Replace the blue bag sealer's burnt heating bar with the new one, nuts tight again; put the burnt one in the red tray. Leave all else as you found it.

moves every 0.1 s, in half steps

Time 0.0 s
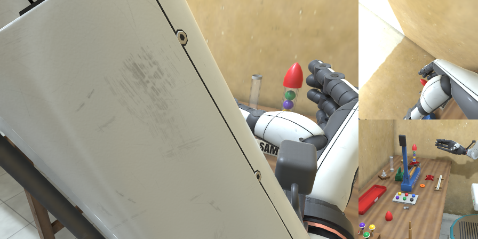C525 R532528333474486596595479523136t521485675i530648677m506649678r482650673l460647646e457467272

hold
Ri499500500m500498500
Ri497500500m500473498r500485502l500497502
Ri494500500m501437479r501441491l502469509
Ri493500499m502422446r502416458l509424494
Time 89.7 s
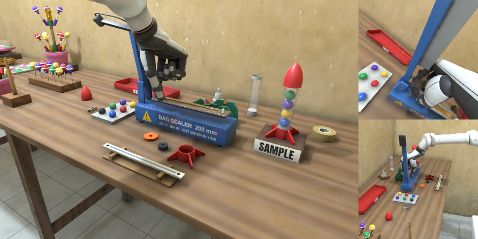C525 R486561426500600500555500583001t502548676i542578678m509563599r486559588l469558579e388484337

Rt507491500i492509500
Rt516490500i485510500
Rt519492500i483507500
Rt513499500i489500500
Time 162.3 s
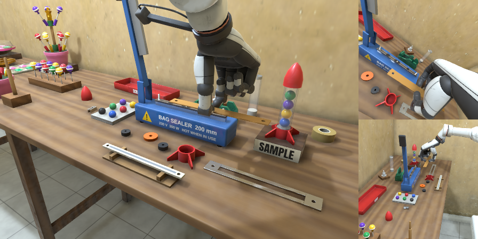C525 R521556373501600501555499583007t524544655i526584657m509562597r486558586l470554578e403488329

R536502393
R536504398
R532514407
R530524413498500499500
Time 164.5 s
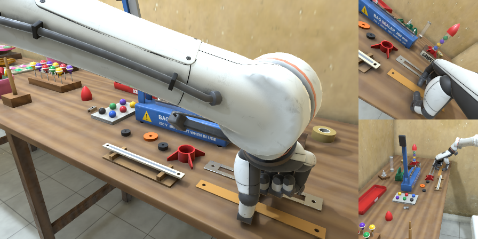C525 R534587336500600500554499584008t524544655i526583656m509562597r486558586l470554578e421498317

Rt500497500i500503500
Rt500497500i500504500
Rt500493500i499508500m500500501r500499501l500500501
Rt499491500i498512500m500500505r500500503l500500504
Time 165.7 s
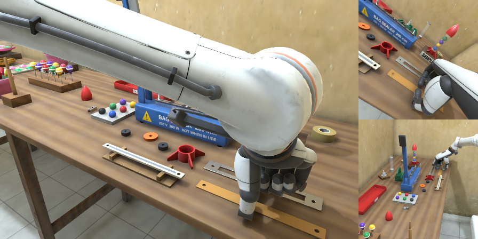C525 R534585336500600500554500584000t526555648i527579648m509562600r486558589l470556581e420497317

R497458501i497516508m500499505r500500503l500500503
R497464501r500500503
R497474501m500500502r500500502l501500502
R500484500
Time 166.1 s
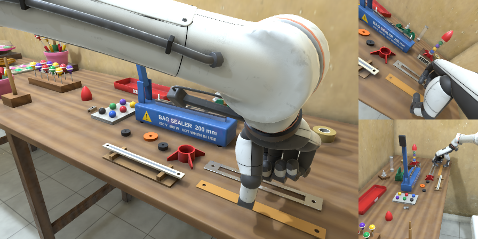C525 R534578336500600500554500584018t524539654i524595656m509561605r486557593l470556584e419496317

hold
hold
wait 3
Rt500499502i499502503
Rt501491511i498512513
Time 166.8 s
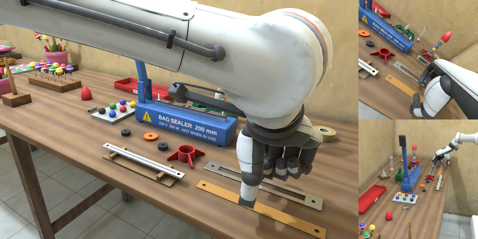C525 R534577336500600500554500584021t524537656i524597658m509562606r486557594l470556585e419496317

Rt500474521i497532521
Rt501461520i498544516
Rt498457509i500536506
Rt497472500i501517500
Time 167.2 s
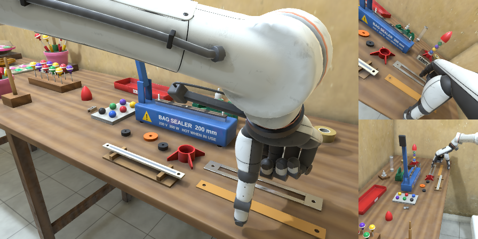C525 R534577336500600500554500584090t523492677i521645677m509562606r486557594l470556585e419496317

Ri501507498
Rt499496499i500503499
hold
hold
hold
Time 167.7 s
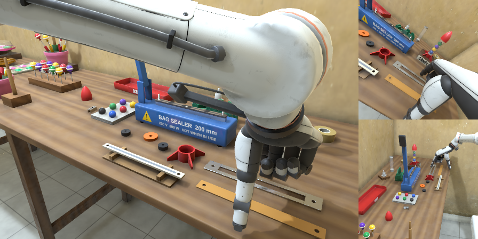C525 R534577336500600500554500584099t522484675i521649676m509562606r486557594l470556585e419496317

hold
R498496499t500502500i500496501
R498482499t500507501i500488502
R497466501t500513501i500483501
R496444505t500514501i500486500
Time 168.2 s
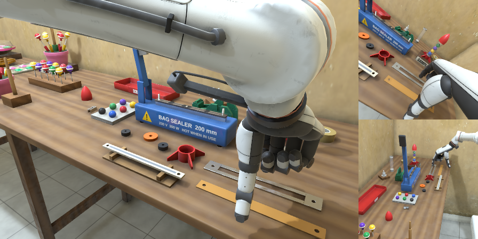C525 R534572336500600500554500584083t522493676i521633678m509562606r486557594l470556585e418496317

R494430513i500488500
R488420527499500497500i500488500
R482422547497500497500i500486500
R475436568495500496500t500501498i500487500
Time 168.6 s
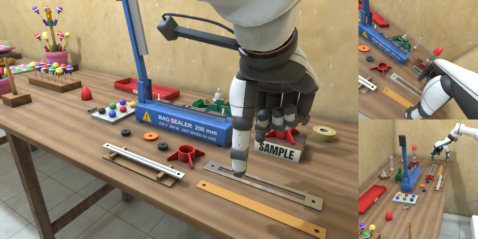C525 R531556343502600499555499584067t522501677i521617678m509562606r486557594l470556585e414493320

R468458582495500496500t500507499i500488500
R464478591496500494500t500512500i500488500
R463492593496500494500t500512500i500488500
R463498595496500494500t500513500i500491500
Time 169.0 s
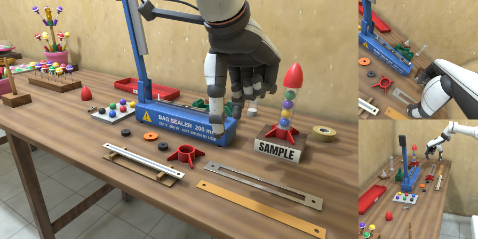C525 R524552363506600495555501584048t522513677i522603678m509562606r486557594l470556585e405488326

R462498597497500492500t500512500i500496500
R463498595499500493500t500511500i500497500
R463498595499500493500t500511500
R463498593497500492500t500511500
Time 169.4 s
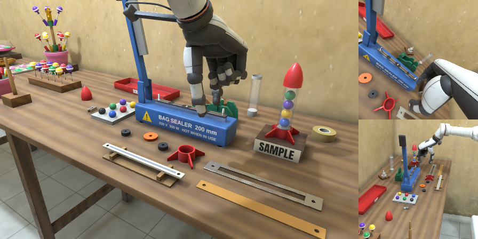C525 R517552384511599492555500583032t522527677i522599678m509562606r486557594l470556585e397485330

R463498595496500494500t500504499i500494499m500500499r500500499l500500499
R463498593496500494500t501517497i502480496m500500496r500500496l500500497
R465500589499500493500t499503500i499500500m500501500r500499500l500500499
R468504582499500493500t500510499i500494499m500500499r500500499l500500499
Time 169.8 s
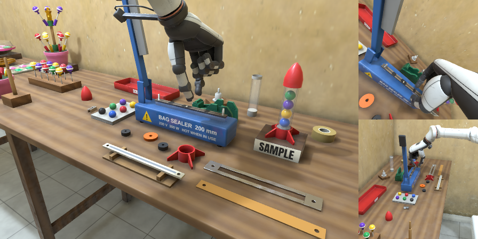C525 R510552404516598489556500583016t522538675i522590677m509562604r486557592l470555583e393485334

R474510565t499495502i498512502m500500502r500500502l500500502
R482520540499498497500m500500501
R493524516
R498518504l501500500
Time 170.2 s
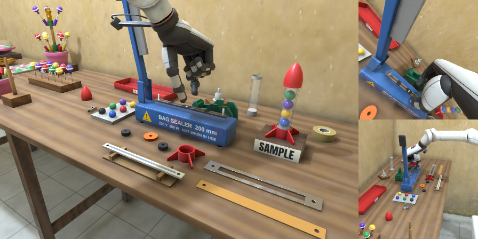C525 R507557412518598488555501583024t521535677i521598678m509562605r486557594l469555585e392485337

Ri500501500
R499498497
hold
hold
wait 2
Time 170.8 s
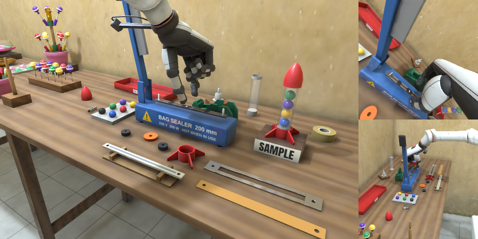C525 R507557412518598488555500584024t521535677i522599678m509562605r486557594l470556584e392485337

R498508499
R498520499
R498528499
R498528499
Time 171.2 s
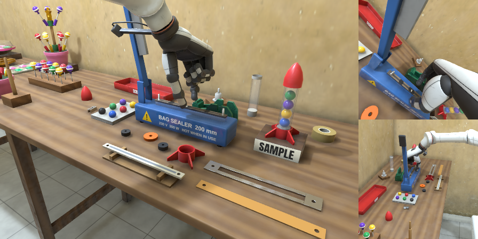C525 R507561412517598488555500584024t521535677i522599678m509562605r486557594l470556584e393485337

R498524499
R499522497
R499510497
hold
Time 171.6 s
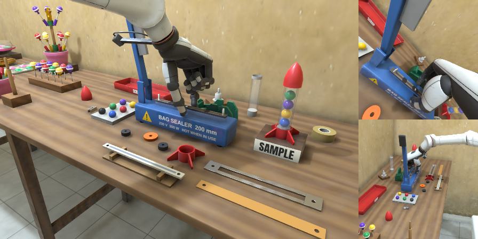C525 R507566411517598488555500584024t521535677i522599678m509562605r486557594l470556584e393485338

hold
R498498499
Rt500504500i500498500
Rt500506500i500496500
Rt500506500i500496500
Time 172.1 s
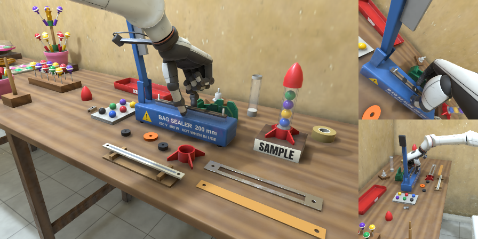C525 R507566411518598488555500584019t521539677i522596678m509562605r486557594l470556584e393485337

Rt500505500i500496500
Rt500505500i500496500
Rt500505500i500496500
Rt500505500i500495500
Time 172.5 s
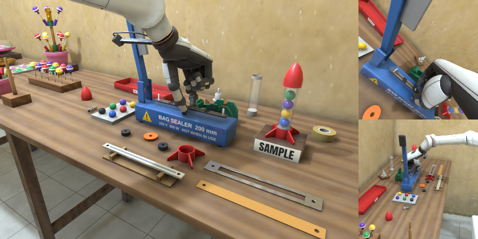C525 R507566411518598488555500584011t521545677i522592678m509562605r486557594l470556584e393485337

Rt500505500i500495500
Rt500505500i500495500
Rt500505500i500495500
Rt500505500i500495500
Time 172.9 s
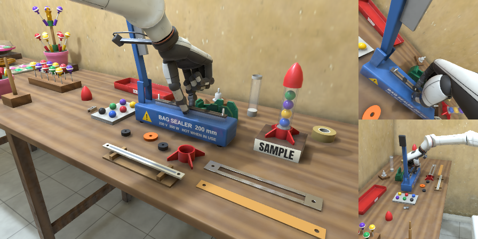C525 R507566411518598488555500584003t522550677i522586678m509562605r486557594l470556584e393485337

Rt500500499i501495500
Ri501495500
Rt500507498i501495498m500500499r500500499
Rt501514496i501491496m500500496r500500496l500500497
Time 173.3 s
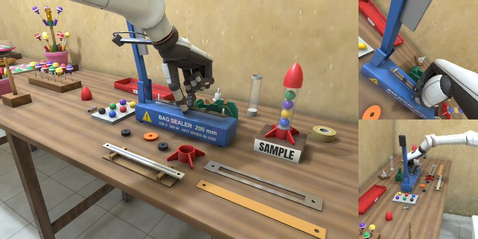C525 R507566411518598488555500584002t521550677i523583678m509562605r486557593l470555584e393485337

Rt502520495i502487495m500499495l501500496
Rt502517495m500500495r500500496l501501496
Rm500500495r500500496l501501496
Rm500500496r500500496
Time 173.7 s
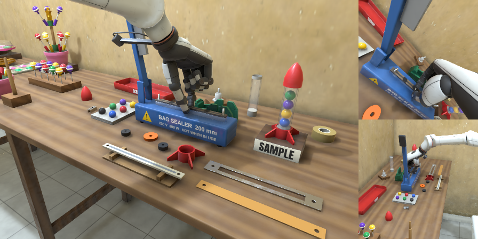C525 R507566411518598488555500584000t522551677i523583678m509562598r486557588l470557579e393485337

Rm500500496r500501496l500501497
Rm500500496r500501496l500501497
Rm500500496l502498499
Rl502498499
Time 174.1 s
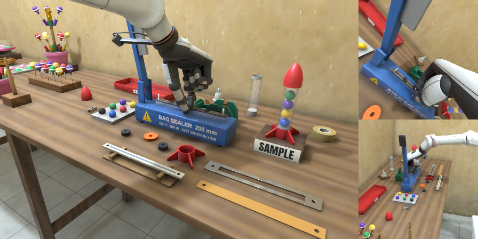C525 R507566411518598488555500584000t522551677i523583678m509562594r486558584l471556576e393485337

hold
Rl501499501
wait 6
R498496499
R499494497500502500500
R499490497
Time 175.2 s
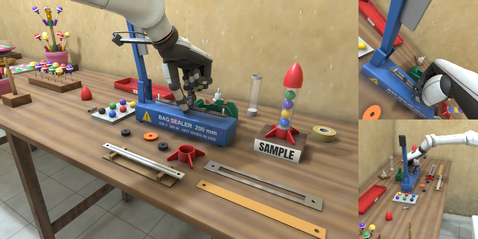C525 R507565411517598488556500583000t522552677i523583678m509562593r487558584l471555577e393485337

R498488499
R498488499
R498488499
R499488497
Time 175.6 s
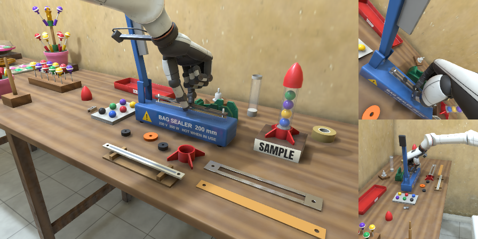C525 R507563411517598488556500583000t522552677i523583678m509562593r487558584l471555577e393485337

R498488499
R498488499
R498488499
R498488499
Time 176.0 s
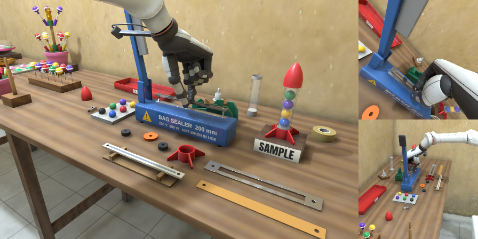C525 R507561411517598488556500583000t522552677i523583678m509562593r487558584l471555577e392485337

R498488499
R498488499
R499488497
R499490497
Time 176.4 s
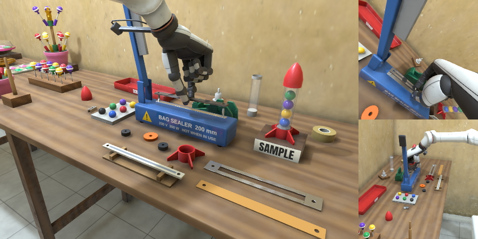C525 R507559411517598488556500583000t522552677i523583678m509562593r487558584l471555577e392485337

hold
R498496499
hold
hold
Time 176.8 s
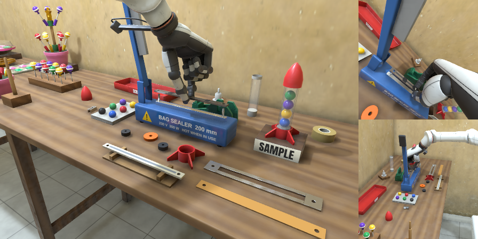C525 R507558411517598488556500583000t522552677i523583678m509562593r487558584l471555577e392485337

hold
hold
hold
R494492484
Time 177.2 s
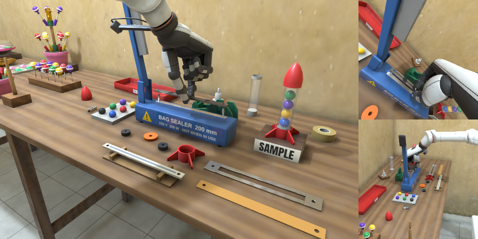C525 R507558411517598488556500583000t522552677i523583678m509562593r487558584l471555577e392485337

R485486469
R469490451
R450502441
R427510448
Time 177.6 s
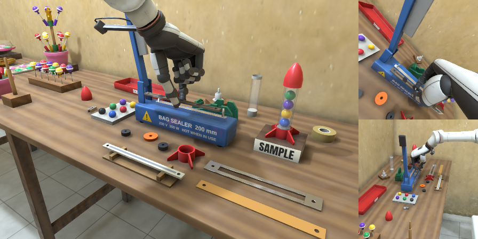C525 R498558400518598489556499583000t522552677i523583678m509562593r487558584l471555577e384482331

R407512463500502500500
R396510487
R394506508
R395502526498502504500
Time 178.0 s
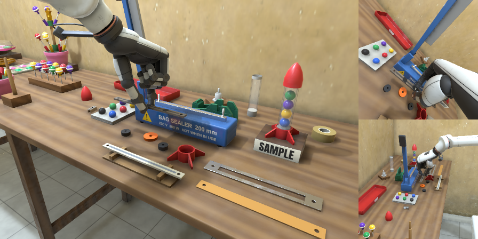C525 R476560399519598489557499582000t522552677i523583678m509562593r487558584l471555577e366481321

R396498537
R398494547499502502500
R404492554499502502500
R411492563499502502500
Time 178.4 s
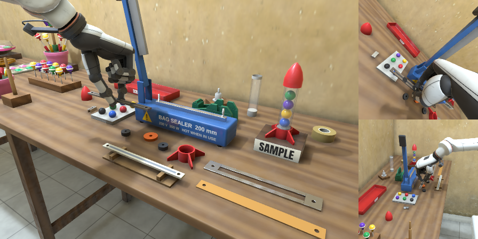C525 R455559409518598488558499581000t522552677i523583678m509562593r487558584l471555577e358482313

R418492571499502502500
R427490581501502503500
R437490588501502503500
R452492595501502503500
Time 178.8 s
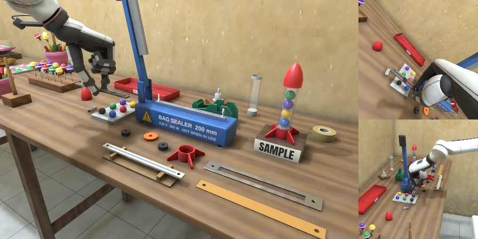C525 R440557427518598487560500580000t522552677i523583678m509562593r487558584l471555577e363481314

R465494600501502503500
R479496607501502503500
R496500608502502501500
R512504606502502501500
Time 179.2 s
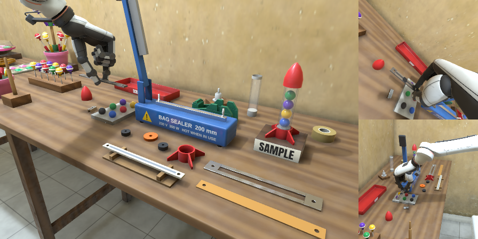C525 R437557450517598486562501579000t522552677i523583678m509562593r487558584l471555577e372481331

R524508605502502501500
R537510599
R545514596503502499500
R552516591
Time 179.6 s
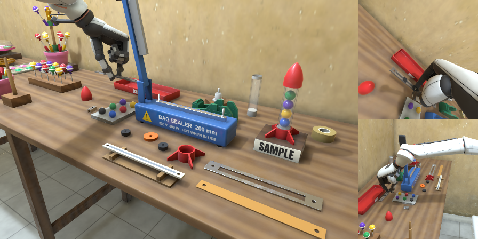C525 R444559472516598485563502577000t522552677i523583678m509562593r487558584l471555577e380487353

R557520589
R562524587
R563526580
R559530570
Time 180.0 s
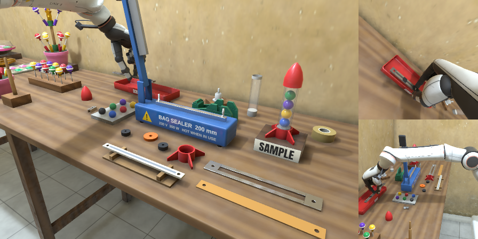C525 R457565491516598485563502577000t522552677i523583678m509562593r487558584l471555577e389499374

R553532558505502498500
R541528542
R528518525
R515508511
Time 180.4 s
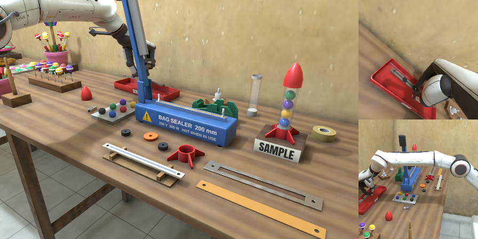C525 R464571499516598486564501577000t522552677i523583678m509562593r487558584l471555577e395511385

hold
hold
hold
hold
hold
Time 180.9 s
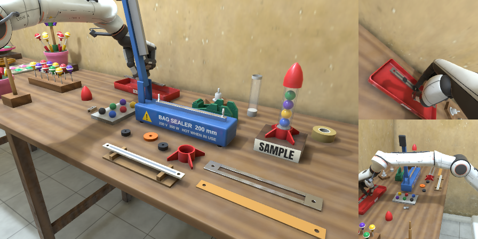C525 R464571499516598487564500577000t522552677i523583678m509562593r487558584l471555577e395511384

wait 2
R501498498
R503498497
hold
R501496498
hold
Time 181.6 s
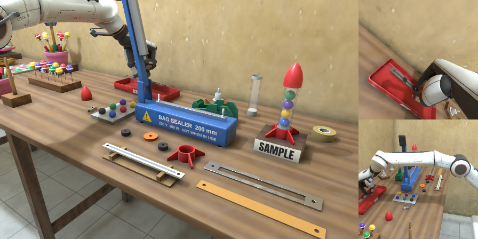C525 R465571499516598487564500577000t522552677i523583678m509562593r487558584l471555577e395511384

hold
R502514501
R503528503
R502536501
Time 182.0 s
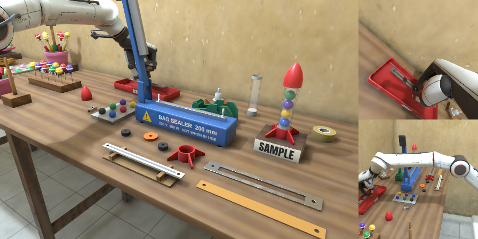C525 R465575500516598486564500577000t522552677i523583678m509562593r487558584l471555577e395512385

R501528498
R501514498
R501504498
hold
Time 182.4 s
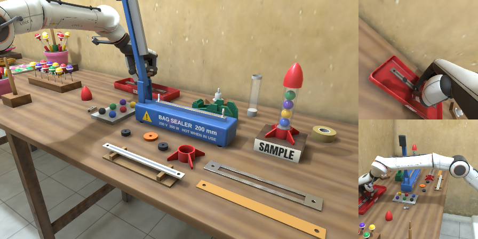C525 R465579500516598487564500577000t522552677i523583678m509562593r487558584l471555577e395512385

hold
hold
R499502497
R499506497
R499508497
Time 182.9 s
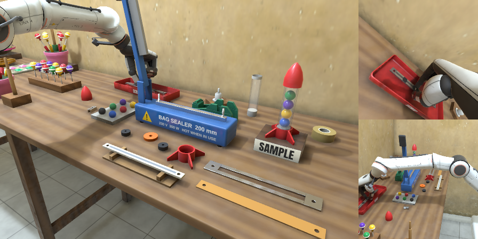C525 R465580500516598487564500577000t522552677i523583678m509562593r487558584l471555577e395512385

R501506498
R501498498
Rl500499500
hold
R499498497
hold
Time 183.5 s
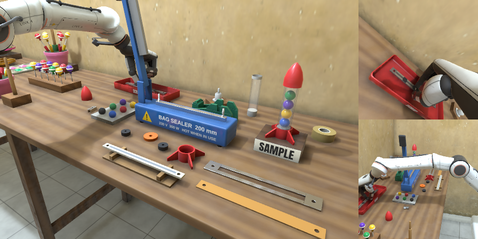C525 R465580500516598487564500577000t522552677i523583678m509562593r486558583l470554577e395512385

hold
Rt499495500i499503500
Rt500497499
Rt501497499
Rt501497499i499503500
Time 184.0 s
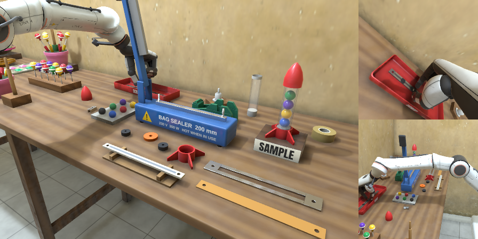C525 R465580500516598487564500577004t522549676i522586678m509562593r486558583l470554577e395512385

Rt499494500i499504500
Ri500502500
Rt498497501i501501500
hold
Ri501501500
